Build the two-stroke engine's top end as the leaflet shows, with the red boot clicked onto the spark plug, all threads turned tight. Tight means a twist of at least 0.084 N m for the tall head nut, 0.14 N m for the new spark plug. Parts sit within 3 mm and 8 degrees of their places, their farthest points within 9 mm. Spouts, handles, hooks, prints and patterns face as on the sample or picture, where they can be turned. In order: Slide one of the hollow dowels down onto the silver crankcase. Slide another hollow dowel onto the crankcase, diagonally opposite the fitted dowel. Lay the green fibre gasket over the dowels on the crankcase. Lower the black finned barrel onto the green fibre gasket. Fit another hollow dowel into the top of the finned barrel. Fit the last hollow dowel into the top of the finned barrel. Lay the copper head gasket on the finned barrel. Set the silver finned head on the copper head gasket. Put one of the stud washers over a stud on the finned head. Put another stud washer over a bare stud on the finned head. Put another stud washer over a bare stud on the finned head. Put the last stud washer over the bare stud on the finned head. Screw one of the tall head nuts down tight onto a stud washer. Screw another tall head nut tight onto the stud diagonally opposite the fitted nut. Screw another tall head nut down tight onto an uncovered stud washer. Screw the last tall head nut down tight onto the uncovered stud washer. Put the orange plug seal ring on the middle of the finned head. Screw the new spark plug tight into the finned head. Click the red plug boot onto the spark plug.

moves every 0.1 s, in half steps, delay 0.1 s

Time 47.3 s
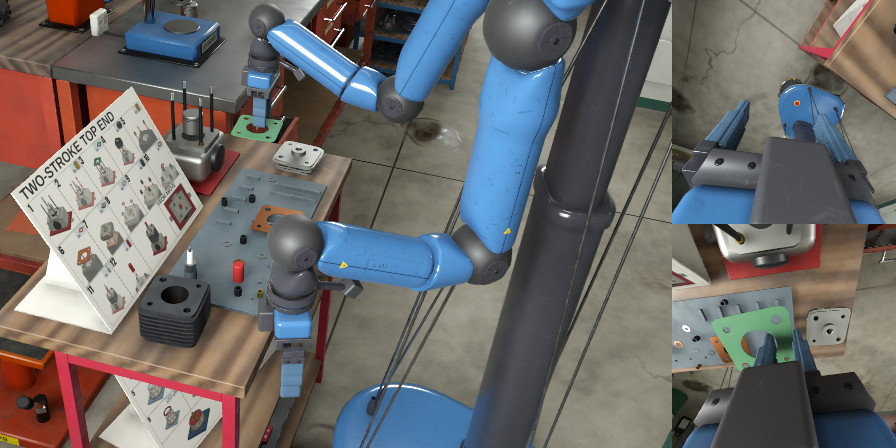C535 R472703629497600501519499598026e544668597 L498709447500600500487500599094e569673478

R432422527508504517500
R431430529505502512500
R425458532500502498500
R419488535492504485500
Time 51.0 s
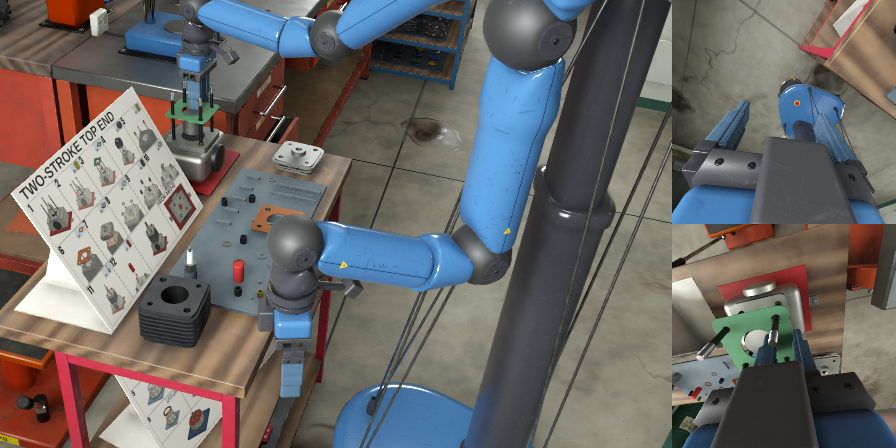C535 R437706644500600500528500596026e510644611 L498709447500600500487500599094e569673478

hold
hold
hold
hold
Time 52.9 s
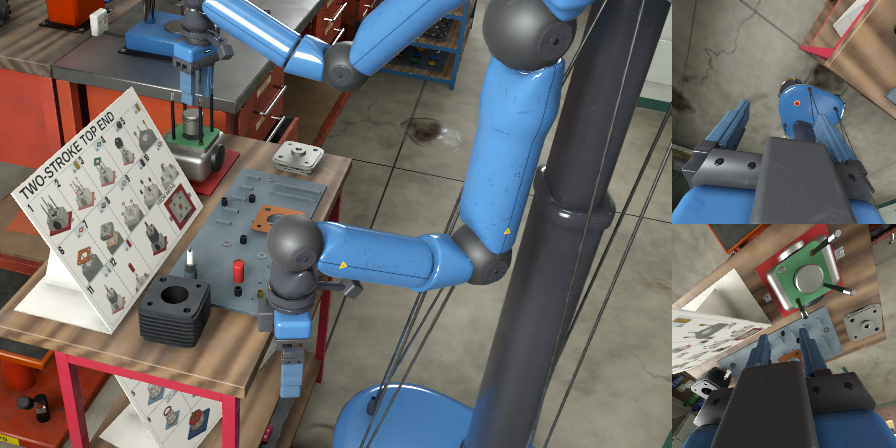C535 R441687612495600502557502582042e517654597 L498709447500600500487500599094e568673478

R513514396496530502500
R513518398496528498500
R513522398495528494500
R514528400495528492500
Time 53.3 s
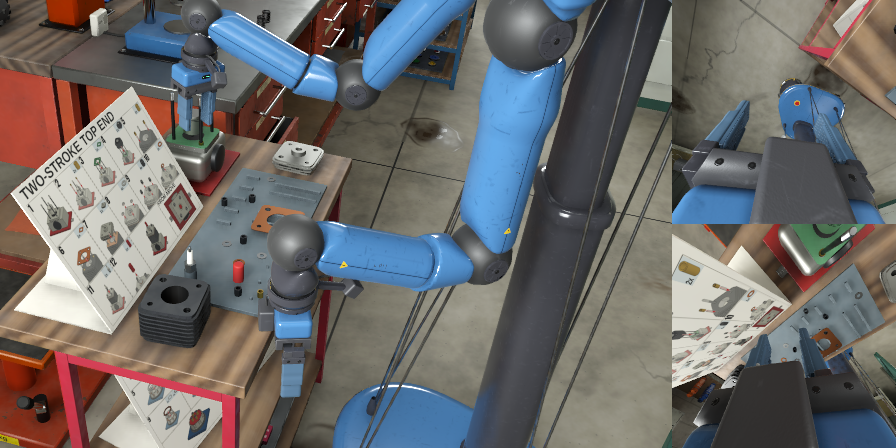C535 R443690589493600501574504567042e522659587 L498709447500600500487500599094e569673478

R514528400497528492500
R516526400499528492500
R516526400499528494500
R514526400498530498500
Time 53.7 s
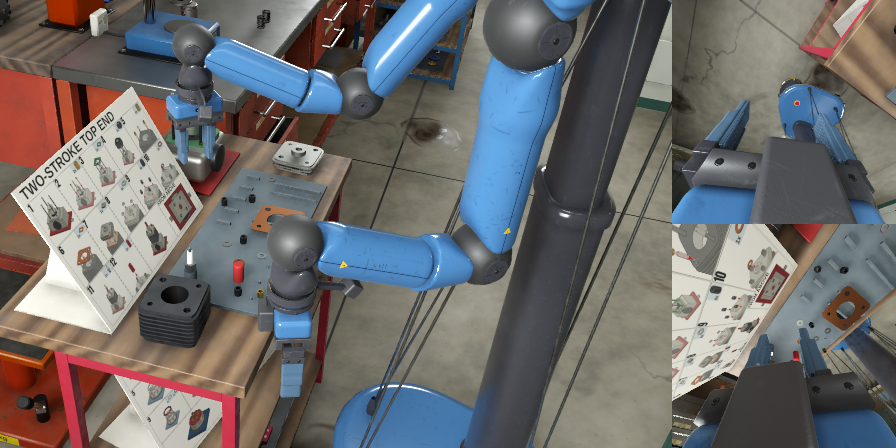C535 R447697567500600501587500550042e523659579 L498709447500600500487500599094e569673478

R512526400498530500500
R512526400500528500500
R512526400500528500500
R514528400498528500500
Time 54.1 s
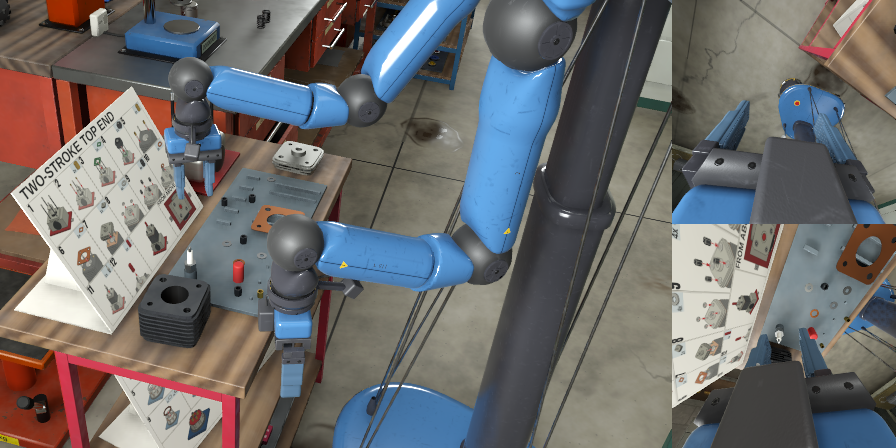C535 R449703545500600501596500530042e524658570 L498709447500600500487500599094e569673478

R514528400498528500500
R512526400500528500500
R514526400500530500500
R514524400498530502500
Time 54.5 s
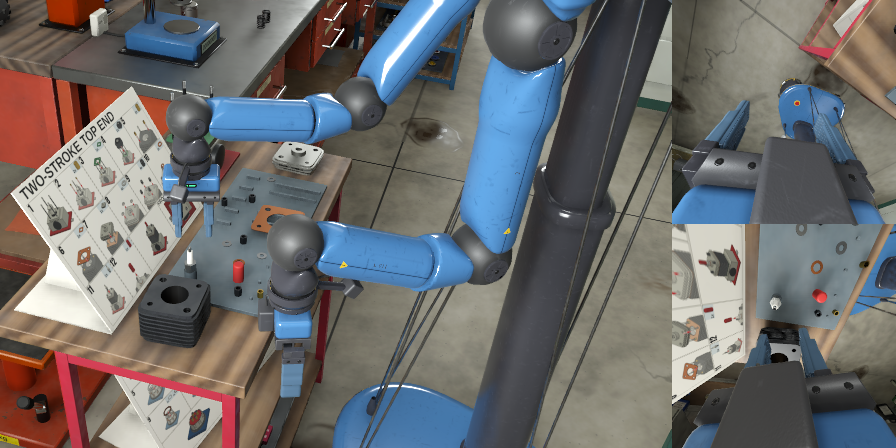C535 R452709522501600501600499508042e523655560 L498709447500600500487500599094e569673478

R512524406498526502500
R509522417498522500500
R508516439498518500500
R504510461500512500500
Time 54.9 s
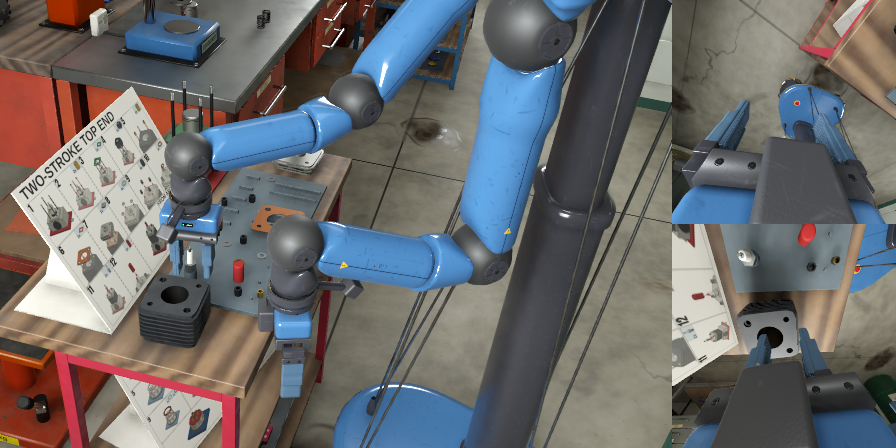C535 R455714503500600500599500489042e520649549 L498709447500600500487500599094e569673478

R502504484
R500498496
hold
hold
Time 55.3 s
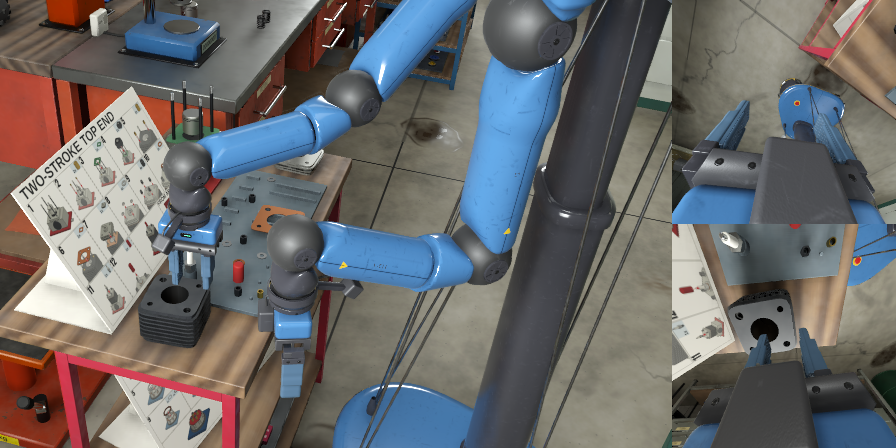C535 R455715499500600501599500486042e519646546 L498709447500600500487500599094e569673478

hold
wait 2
R502516500500502500500
R502534500
R502546500
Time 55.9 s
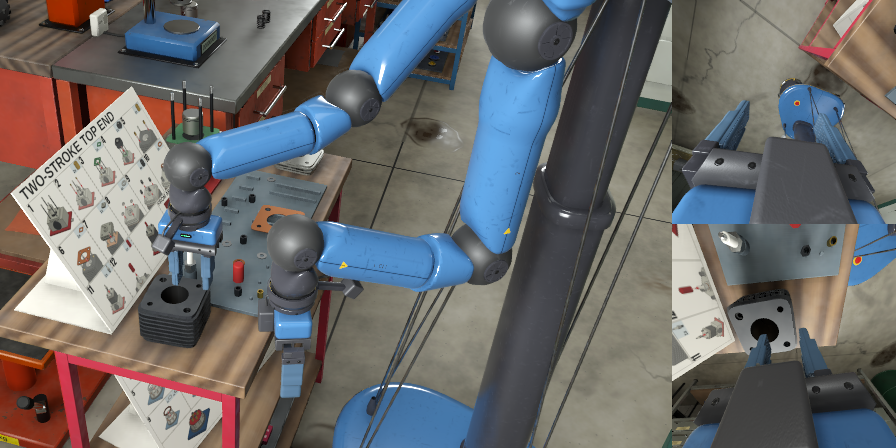C535 R455717499500600500599500485042e519646546 L498709447500600500487500599094e569673478

R502548500498502500500
R502540500
R500526500
R500512500
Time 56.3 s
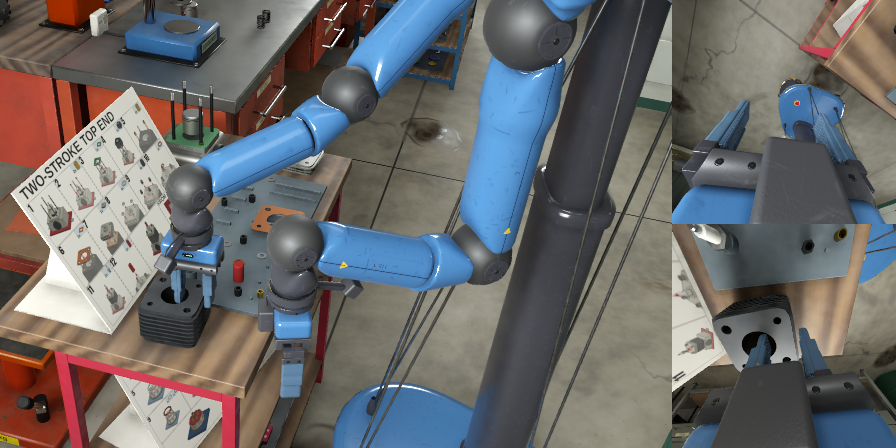C535 R456727499501600500599499484042e517643544 L498709447500600500487500599094e569673478

hold
hold
R500498500500500500460
R500498500500500500460
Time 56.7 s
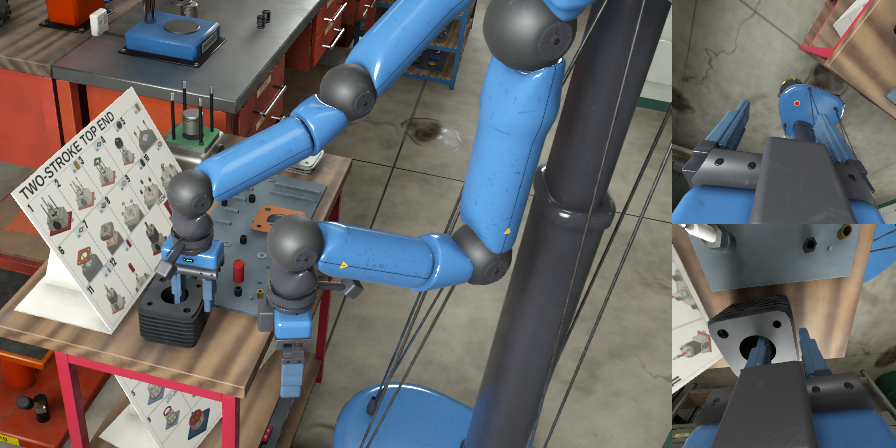C535 R456728499500600500599500484042e516642544 L498709447500600500487500599094e569673478

R500500500500500500460
hold
hold
R500498500500500500469
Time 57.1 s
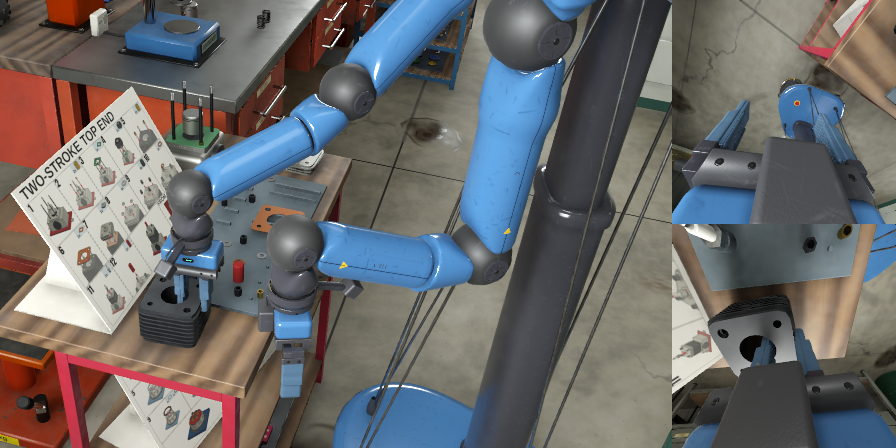C535 R456728499500600500599500484031e516642544 L498709447500600500487500599094e569673478

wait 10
R500492500 L500494500
R500478500e500482500 L500482500e500482500
R498460500e498462498 L500466500e500464500
R496446498500500504500e502458500 L502456500e500456500
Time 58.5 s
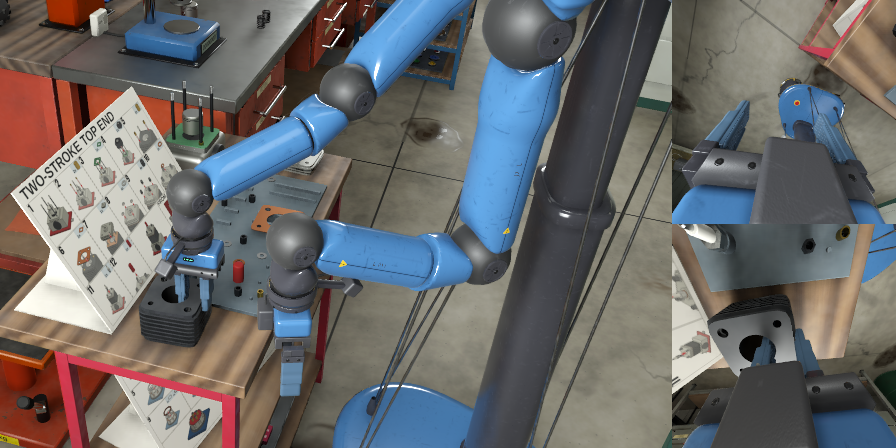C535 R456727500502600500599498484030e516641544 L498708447500600500487500599094e568672477

R502446500e508466503 L504458502e502458500
R502456498500500504500e506472501 L504466502e502466502
R498476498e500484498 L502484502
R498492500e500498500
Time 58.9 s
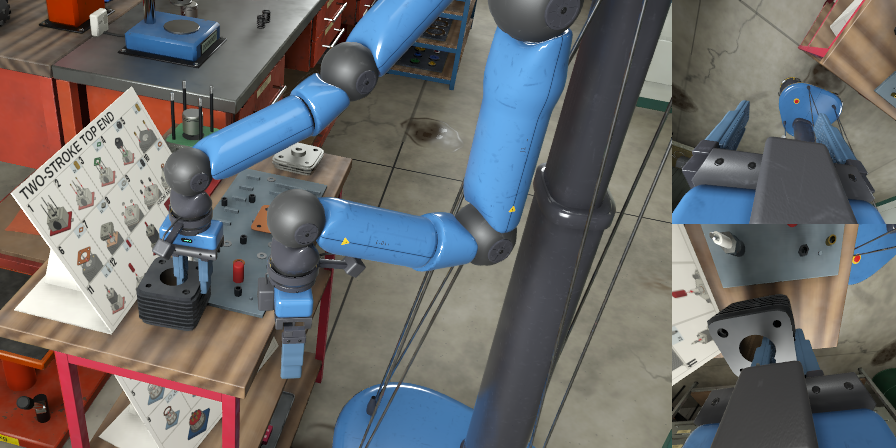C535 R456717499501600500599499484030e516632544 L498699447500600500487500599094e568663478

Re502506502 L500500500
R500494498500500504500
hold
R502492500
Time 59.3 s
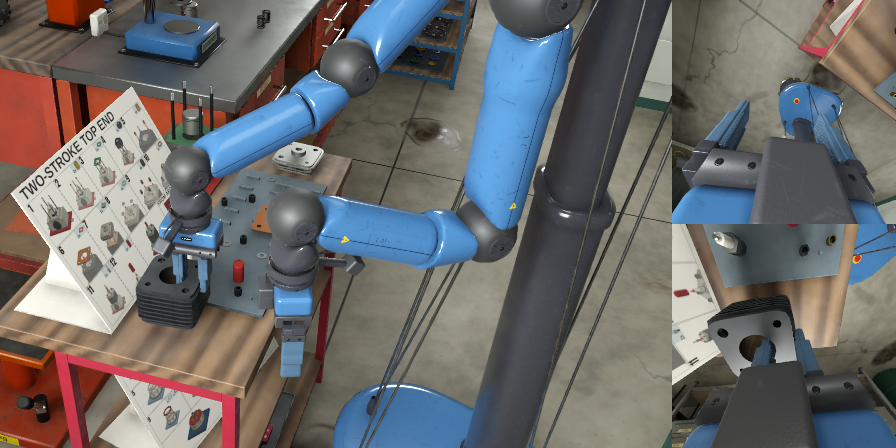C535 R455717499500600500599500484030e516631544 L498699447500600500487500599094e569662478

R500476500
R498460502
R496442519
R496430541500502502500
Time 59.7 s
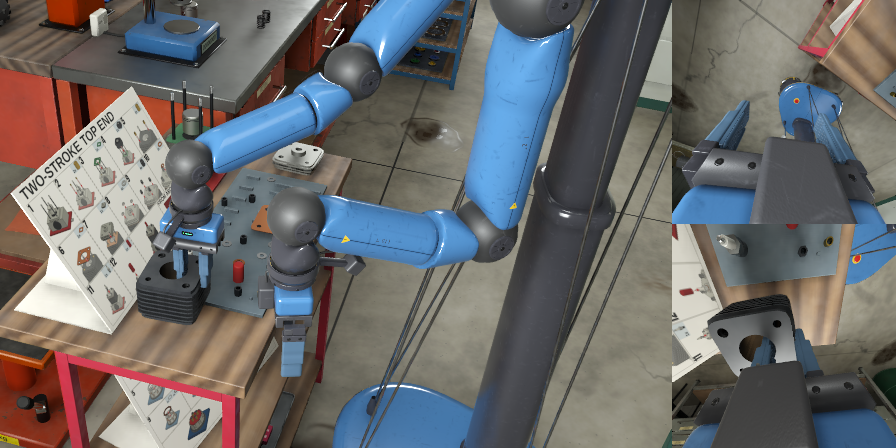C535 R455713500500600500599500484030e518633545 L498699447500600500487500599094e568662478

R493432569
R494444591500502502500
R493454603
R491456606
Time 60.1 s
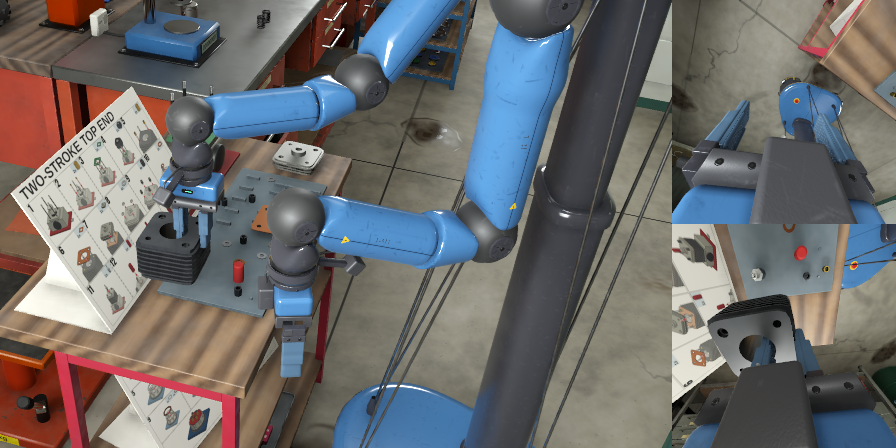C535 R454700513500600500598500482030e523642555 L498699447500600500487500599094e568662478

R491458604500502502500
R491458604
R491458604502502502500
R491458604502502502500
